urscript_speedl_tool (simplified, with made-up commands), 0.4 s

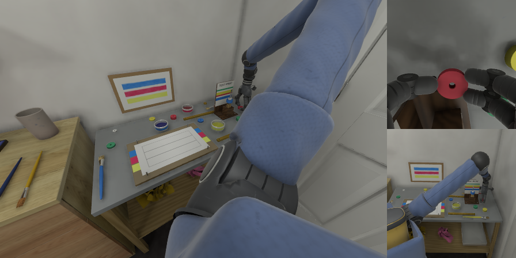R 351 463 862, -1 100 0, 27 1 -96, 33, tips 0 -29 158, 15 26 159, -15 27 160. Base. Head -63 37. Camera 504, 0 61 79, 100 0 0

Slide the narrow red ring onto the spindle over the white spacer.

speedl(in_tool([-0.017, 0.009, -0.160, -0.01, 0.00, 0.92]), a=5)
rq_move(224)
set_thumb([0.000, 0.000, 0.000])
set_index([0.000, 0.000, 0.000])
set_middle([0.000, 0.000, 0.000])
set_base([0.000, 0.000, 0.000])
set_head([0.00, 0.00])
